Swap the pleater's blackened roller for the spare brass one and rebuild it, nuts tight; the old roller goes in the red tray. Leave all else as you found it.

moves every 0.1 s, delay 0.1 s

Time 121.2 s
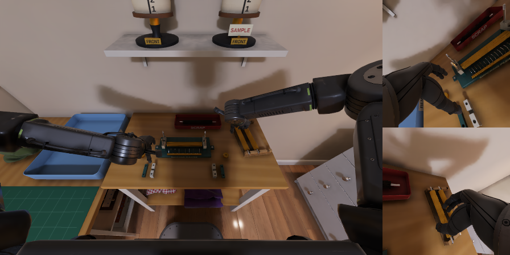C549 R558617346500600500578500562036t513516604i520564605m505563605r492534555l482533550e592532295 L460618314500600500509500400074t513504604i520417605m505417605r492466556l482467550e394543281 E500549

R535513508500522500500 L496523483e500514501
R535514508500522500500 L495522485
R536513508500522500500 L496519487500501500500
R535514508501522500500 L497515489
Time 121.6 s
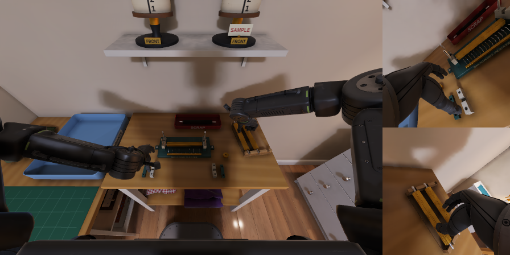C549 R570622349500600499592501539036t513515604i520564605m505563605r492534556l482533550e594537295 L459626308500600500509500400074t513504604i520417605m505417605r492466556l482467550e393548281 E500549

R532512507501520499500 L498512491
R526509505500516499500 L498509493
R518506503500511499500 L498506495
hold
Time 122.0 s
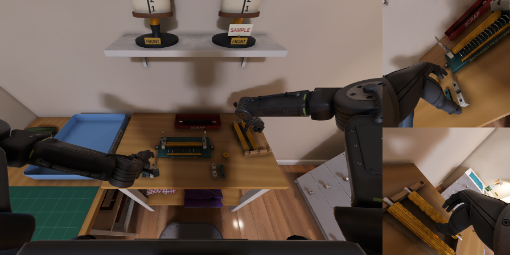C549 R582627352500600499599500516036t513515604i520564605m505563605r492534556l482533550e595542295 L458631305500600500508500400074t513504604i520417605m505417605r492466556l482467550e392551280 E500549

hold
hold
hold
R500506500501501500500e495502503
R500514500
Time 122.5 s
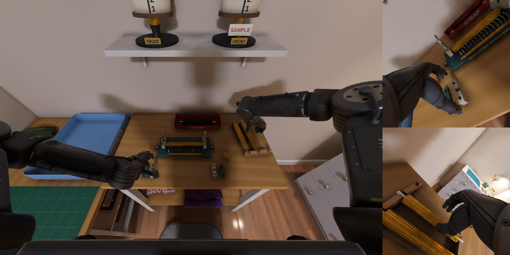C549 R584627352500600500599500511036t513515604i520564605m505563605r492534556l482533550e595543295 L457632304500600500508500400074t513504604i520417605m505417605r492466556l482467550e392552280 E500549

R500520500
R500523500500501500500
R500521499
R500518499
